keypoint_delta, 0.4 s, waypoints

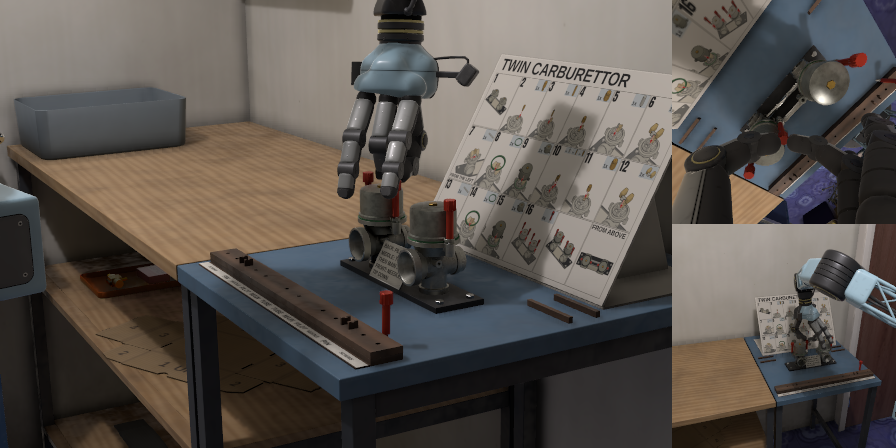R 71 297 1429, -5 99 -12, -40 -13 -91, 6, tips 0 -16 158, 30 106 171, 0 14 161, -30 96 175. Base. Camera 1232, -1 24 97, 100 3 0

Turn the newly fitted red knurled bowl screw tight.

R492496501500500505520499491t500499500i500504497m500501500r500502499 B500500500
